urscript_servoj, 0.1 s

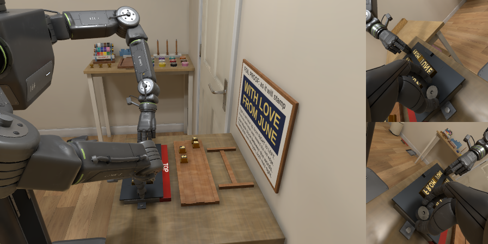R joints 75 60 -110 103 117 -42 -76, 402 -194 38, 0 2 -100, -12 99 2, 31, tips 12 17 104, 20 61 105, 5 61 105, -8 34 55, -18 33 50. L joints 96 28 -138 103 -36 16 104, 405 48 40, -1 -3 -100, 13 99 -3, 31, tips 13 -18 104, 20 -61 105, 6 -62 106, -8 -34 55, -18 -33 50. Torso joints 857. Base. Camera 462 -766 555, 9 88 -47, 99 -11 0
servoj([1.3145, 1.0453, -1.9131, 1.8036, 2.0427, -0.7297, -1.3302]) # right
rq_move(156) # right
set_thumb([0.012, 0.017, 0.104]) # right
set_index([0.020, 0.061, 0.105]) # right
set_middle([0.005, 0.061, 0.105]) # right
set_ring([-0.008, 0.034, 0.055]) # right
set_little([-0.018, 0.033, 0.050]) # right
servoj([1.6702, 0.4893, -2.4097, 1.8034, -0.6349, 0.2746, 1.8107]) # left
rq_move(156) # left
set_thumb([0.013, -0.018, 0.104]) # left
set_index([0.020, -0.061, 0.105]) # left
set_middle([0.006, -0.062, 0.106]) # left
set_ring([-0.008, -0.034, 0.055]) # left
set_little([-0.018, -0.033, 0.050]) # left
set_torso([0.857])
set_base([0.000, 0.000, 0.0000])

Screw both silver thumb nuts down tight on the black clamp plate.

servoj([1.3159, 0.9545, -1.8803, 1.6926, 2.1270, -0.9679, -1.6309]) # right
rq_move(155) # right
set_ring([-0.009, 0.033, 0.055]) # right
servoj([1.7491, 0.4507, -2.5317, 1.9041, -0.5633, 0.0143, 1.9673]) # left
set_thumb([0.013, -0.017, 0.104]) # left
set_index([0.020, -0.062, 0.105]) # left
set_middle([0.006, -0.061, 0.106]) # left
set_little([-0.018, -0.033, 0.049]) # left
set_torso([0.855])
set_base([0.000, 0.000, -0.0001])
